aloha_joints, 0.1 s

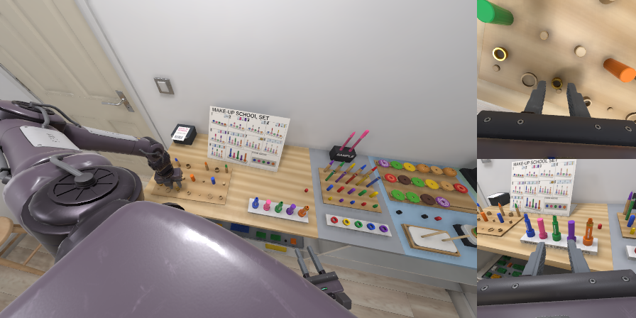R joints 24 62 -113 113 55 9 -144, 302 -102 143, 71 67 -22, 69 -73 0, 33. L joints 68 91 -120 95 -38 -3 -45, 254 518 43, -1 -1 -100, 68 -73 0, 32. Torso joints 886. Base. Head 34 53. Camera 115 43 769, 50 33 -80, 55 -83 0
[1.188, 1.587, -2.096, 1.661, -0.667, -0.056, -0.781, 0.29, 0.411, 1.090, -1.977, 1.970, 0.960, 0.164, -2.512, 0.30, 0.886, 0.000, 0.000, 0.000, 0.587, 0.921]

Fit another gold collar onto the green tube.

[1.180, 1.577, -2.101, 1.652, -0.655, -0.053, -0.779, 0.29, 0.411, 1.090, -1.977, 1.971, 0.959, 0.163, -2.512, 0.30, 0.886, 0.000, 0.000, 0.000, 0.587, 0.921]
